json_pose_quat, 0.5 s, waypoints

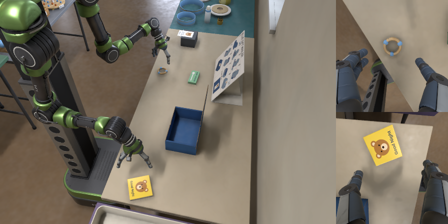R 393 -299 118, 0 -21 -98, -99 -11 2, 126, tips 0 -75 145, 12 74 147, -12 74 147. L 368 515 116, 0 2 -100, 84 -55 -1, 105, tips 0 62 145, 12 -60 146, -12 -61 147. Base. Camera 672 -910 1243, -12 64 -75, 99 17 -1
{"right": {"position": [0.393, -0.299, 0.118], "rotation": [0.077, 0.742, -0.663, 0.069], "gripper": 0.126, "thumb": [0.000, -0.075, 0.145], "index": [0.012, 0.074, 0.147], "middle": [-0.012, 0.074, 0.147]}, "left": {"position": [0.368, 0.515, 0.116], "rotation": [0.009, -0.879, -0.476, -0.007], "gripper": 0.105, "thumb": [0.000, 0.062, 0.145], "index": [0.012, -0.060, 0.146], "middle": [-0.012, -0.061, 0.147]}, "base": [0.000, 0.000, 0.000]}

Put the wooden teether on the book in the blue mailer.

{"right": {"position": [0.428, -0.361, 0.118], "rotation": [0.068, 0.824, -0.556, 0.080], "thumb": [0.000, -0.075, 0.146]}, "left": {"position": [0.369, 0.515, 0.116], "gripper": 0.106}}
